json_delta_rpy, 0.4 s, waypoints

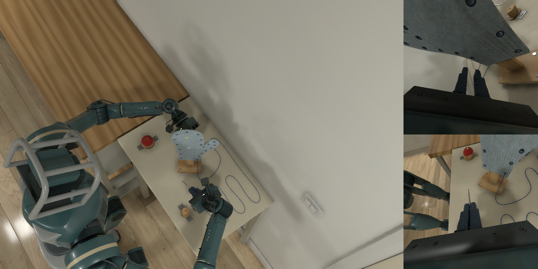R 455 -97 128, -19 69 -70, 97 24 -2, 2. L 567 57 115, 20 -93 -31, -36 22 -90, 15. Base. Camera 205 -553 1754, 22 36 -91, 89 -45 3

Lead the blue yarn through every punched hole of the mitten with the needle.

{"right": {"position": {"x": 10.7, "y": 9.0, "z": -4.7}, "rotation": {"roll": 5.2, "pitch": 11.5, "yaw": -12.4}, "grip": 0.00}, "left": {"position": {"x": -0.1, "y": 0.1, "z": 0.3}, "rotation": {"roll": 0.0, "pitch": 0.1, "yaw": 0.1}}, "base": {"forward": -0.1, "left": -0.1, "turn_left": 0.0}}
